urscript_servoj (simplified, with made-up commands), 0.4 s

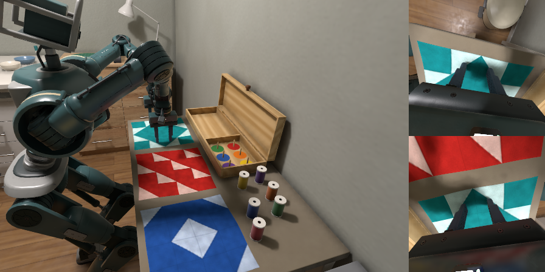R joints 124 1 -126 105 -58 52 -10, 365 19 817, -1 0 -100, -100 -3 1, 46. L joints 118 52 -124 126 97 -71 -22, 360 208 820, 0 0 -100, 100 1 0, 46. Torso joints 263. Base. Camera 249 -860 1354, 28 82 -51, 95 -29 5
right: servoj([2.1613, 0.0224, -2.2059, 1.8383, -1.0182, 0.9085, -0.1792])
right: rq_move(148)
left: servoj([2.0576, 0.9108, -2.1708, 2.2064, 1.6915, -1.2386, -0.3755])
left: rq_move(148)
set_torso([0.263])
set_base([0.000, 0.000, 0.0000])

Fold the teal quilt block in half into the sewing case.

right: servoj([2.1577, 0.0199, -2.2091, 1.8363, -1.0219, 0.9054, -0.1780])
left: servoj([2.0514, 0.9095, -2.1733, 2.2057, 1.6844, -1.2340, -0.3734])
set_base([0.000, 0.000, -0.0001])
